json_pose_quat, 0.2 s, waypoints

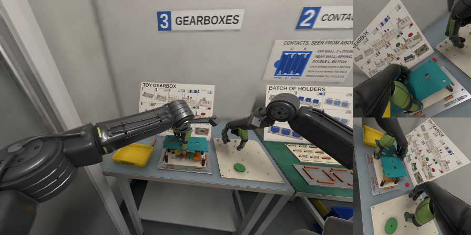R 366 -415 97, -3 0 -100, 99 16 -3, 40, tips 15 19 124, 24 74 126, 6 74 125, -10 40 66, -22 39 60. L 462 -246 83, 0 1 -100, -86 51 1, 76, tips 15 -2 125, 21 -94 126, 4 -93 125, -12 -93 121, -28 -94 107. Base. Camera 103 -42 446, 79 -37 -50, -42 -91 0
{"right": {"position": [0.366, -0.415, 0.097], "rotation": [0.009, -0.649, -0.761, 0.009], "gripper": 0.040, "thumb": [0.015, 0.019, 0.124], "index": [0.024, 0.074, 0.126], "middle": [0.006, 0.074, 0.125], "ring": [-0.010, 0.040, 0.066], "little": [-0.022, 0.039, 0.060]}, "left": {"position": [0.462, -0.246, 0.083], "rotation": [0.001, 0.497, -0.868, -0.003], "gripper": 0.076, "thumb": [0.015, -0.002, 0.125], "index": [0.021, -0.094, 0.126], "middle": [0.004, -0.093, 0.125], "ring": [-0.012, -0.093, 0.121], "little": [-0.028, -0.094, 0.107]}, "base": [0.000, 0.000, 0.000]}

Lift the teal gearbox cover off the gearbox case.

{"right": {"little": [-0.021, 0.039, 0.060]}, "left": {"position": [0.464, -0.239, 0.125], "rotation": [0.000, 0.500, -0.866, -0.004], "gripper": 0.062, "thumb": [0.015, -0.016, 0.126], "index": [0.021, -0.087, 0.127], "ring": [-0.012, -0.091, 0.122], "little": [-0.028, -0.093, 0.107]}}
